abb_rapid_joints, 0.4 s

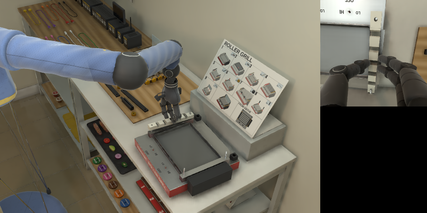R joints 94 60 -113 96 -72 -3 46, 724 -527 1010, -1 -5 -100, 18 98 -5, 19, tips 0 -21 175, 15 21 177, -15 21 177. Torso joints 907. Base. Camera -151 -1535 2160, 48 61 -63, 78 -62 0
MoveAbsJ [93.7,60.5,-113.0,96.2,-72.2,-2.8,46.0], vmax, fine, tool0;
g_MoveTo 19.1;
Set_thumb [0.0,-20.7,175.0];
Set_index [15.2,21.0,177.0];
Set_middle [-15.2,20.8,177.4];
Set_torso [907.0];
Set_base [0.0,0.0,0.0];

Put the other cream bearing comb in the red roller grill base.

MoveAbsJ [93.7,60.6,-112.9,96.3,-71.9,-3.0,45.8], vmax, fine, tool0;
g_MoveTo 39.4;
Set_thumb [0.0,-31.5,176.2];
Set_index [15.2,30.6,178.6];
Set_middle [-15.2,30.4,178.2];
